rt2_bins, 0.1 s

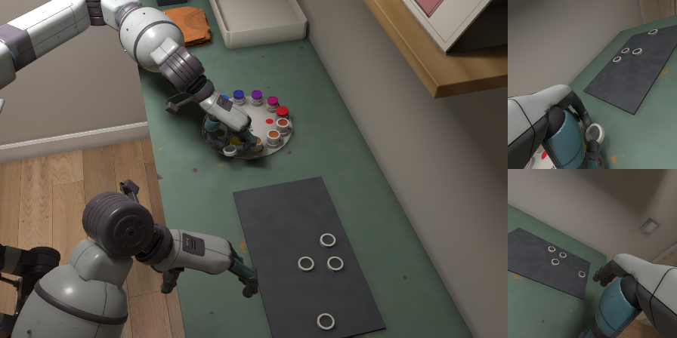R 681 -306 227, 0 0 -100, 100 0 0, 119, tips 21 -14 152, 30 130 154, 6 130 155. L 735 187 66, 3 -1 -100, -96 29 -3, 16, tips 25 -32 133, 26 -81 135, 9 -55 78. Base. Camera 732 -805 1088, 4 67 -74, 100 -6 0

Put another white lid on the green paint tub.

0 128 128 128 128 128 128 0 128 128 128 128 128 128 128 128 128 122 142 128 128 127 129 253 127 129 129 128 126 129 128 128 128 128 128 128
